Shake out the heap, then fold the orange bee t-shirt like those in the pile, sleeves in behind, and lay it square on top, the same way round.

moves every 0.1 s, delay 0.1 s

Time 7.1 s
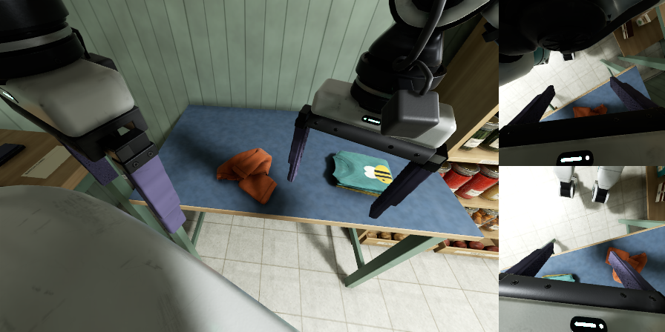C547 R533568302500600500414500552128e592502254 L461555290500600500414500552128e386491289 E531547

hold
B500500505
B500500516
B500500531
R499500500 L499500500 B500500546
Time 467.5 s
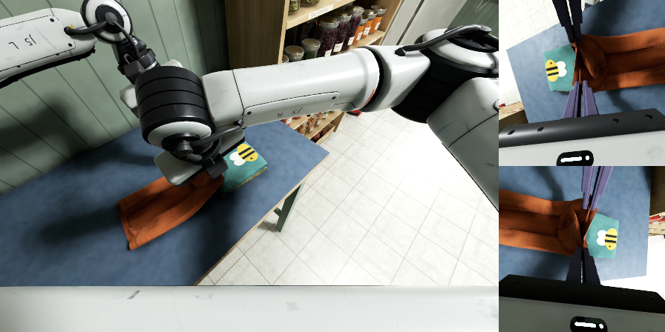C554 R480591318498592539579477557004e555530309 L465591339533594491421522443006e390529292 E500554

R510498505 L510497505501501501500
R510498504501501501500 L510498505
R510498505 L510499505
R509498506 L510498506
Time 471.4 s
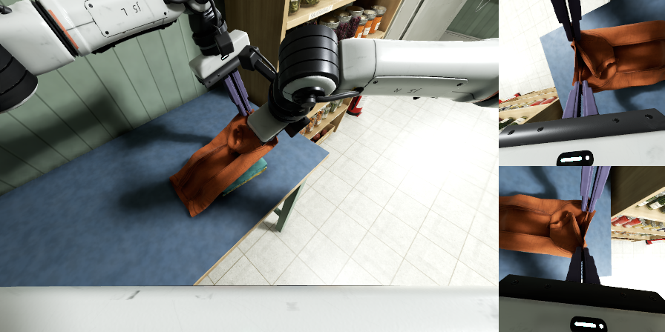C554 R512585341496587549578472556004e590529302 L496585362532595503423528443006e422525306 E500554

R510498508 L511498508
R511498508501500500500 L510498508501499500500
R511498508501499500500 L510498508502499500500
R510498508502499500500 L510498508
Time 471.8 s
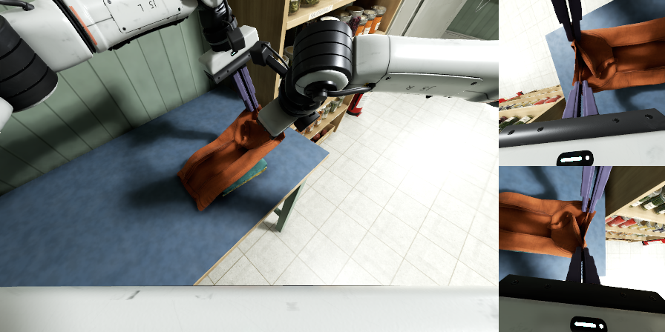C554 R517584344496586550577470556004e594529301 L501584366532594505423529443006e428525307 E500554

R510498507 L510498507502500499500
R509499507501500500500 L509498507
R508498507501500499500 L508499507501499500500
R508498506501500499500 L508499506501499500500
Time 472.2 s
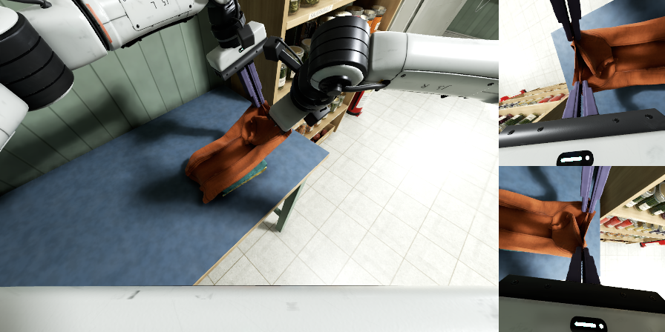C554 R521583348496585552577469556004e598529298 L505583369533594507423531444006e433525308 E500554

R508499505501500500500 L507499506
R507499505501500500500 L506498505501500500500
R505499504501500500500 L505499504501500500500
R504499503 L504499503
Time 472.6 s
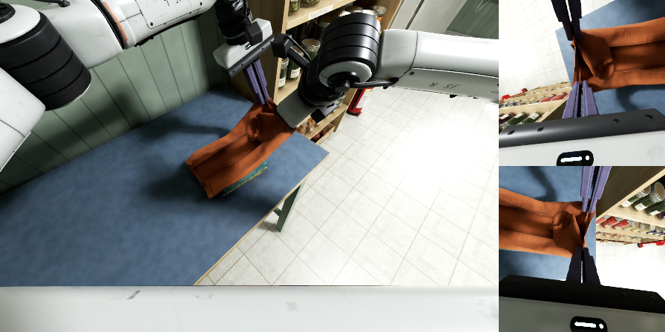C554 R525583350496585553576468556004e600529297 L508583371533594508424532444006e438525308 E500554

R503499502 L503500503
R502499502 L502500502501500500500
R501500501
hold
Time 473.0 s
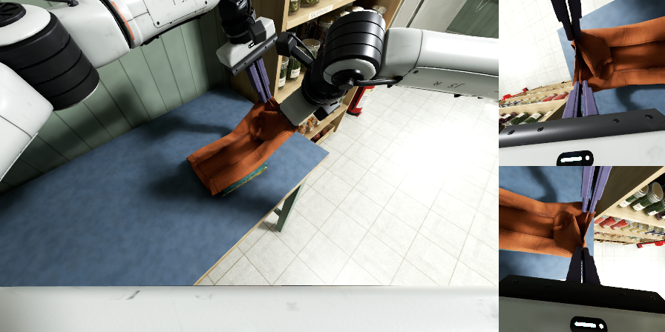C554 R526582351496584554576468556004e601529296 L510582373533594509424532444006e441525308 E500554

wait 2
R501500500 L501500500
R502500500501500499500 L502499500500499499500
R503500500 L504499501
R503499501 L504500501
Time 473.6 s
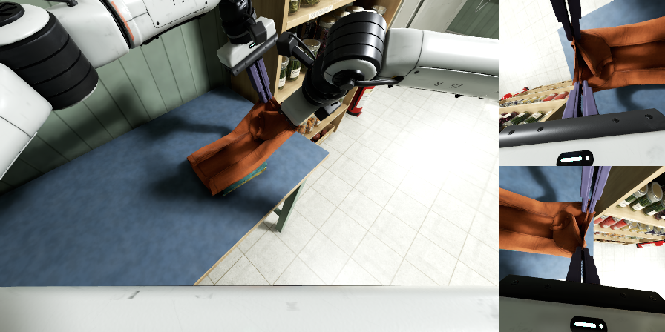C554 R526583351496584554576467556004e602529296 L510582373533594510424533444006e440525308 E500554

R504499501 L505501501
R505500501 L504500502
R506500502500499500500 L505500501
R506500502 L505500501501499499500
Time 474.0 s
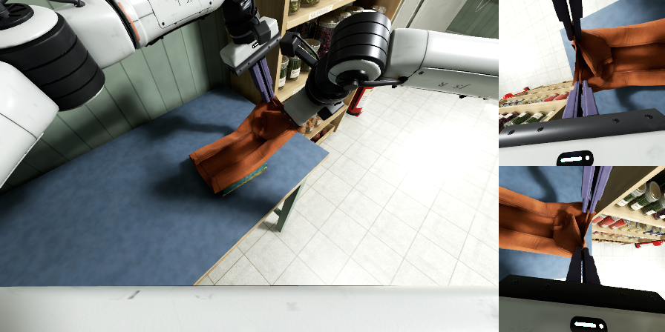C554 R528582352497584554576467556004e603529295 L512582373534594510424533443006e443525308 E500554

R506500502501500499500 L505500501
R505500501501500499500 L504500502
R505500501 L505500502
R504500501 L504500501500499500500
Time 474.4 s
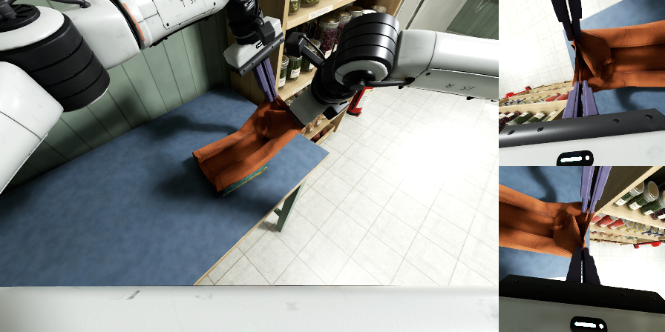C554 R531582352497584555575466557004e605529294 L514582374535593511425534443006e445525308 E500554

R503500501 L503499500
R502500500
L501500501
hold
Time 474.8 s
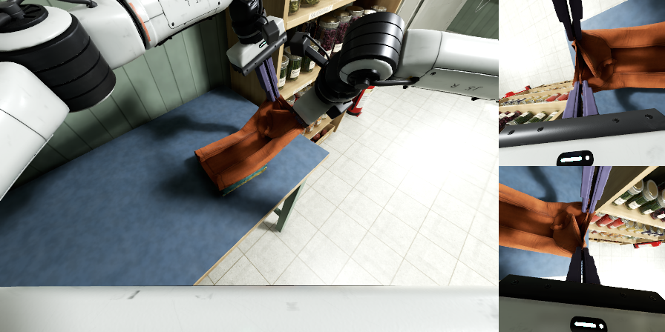C554 R532582353497584555575466557004e606529293 L516582374534593511426534442006e446525308 E500554

hold
hold
R498498499500499500500 L497499499
R496497498 L495498497
